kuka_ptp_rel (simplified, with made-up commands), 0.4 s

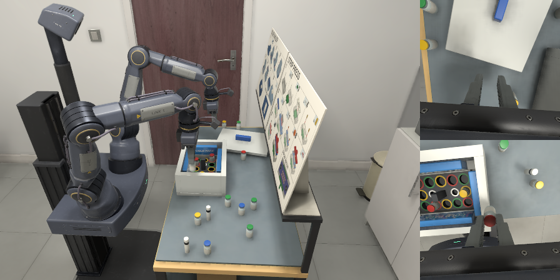R joints 0 19 33 87 -28 88 35, 428 -129 188, 1 0 -100, 1 -100 0, 19. L joints -23 20 -29 88 -11 67 0, 488 269 120, 9 0 -100, 1 -100 0, 24. Torso joints 432. Base. Camera 559 -954 774, -7 85 -52, 100 7 -2

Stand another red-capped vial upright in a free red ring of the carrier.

R: PTP_REL {A1 -5.04, A2 5.65, A3 1.33, A4 3.25, A5 -2.50, A6 -5.02, A7 9.61}
R: GRIP(0.0)
L: PTP_REL {A1 12.98, A2 7.55, A3 -1.29, A4 -11.32, A5 5.24, A6 3.45, A7 -13.67}
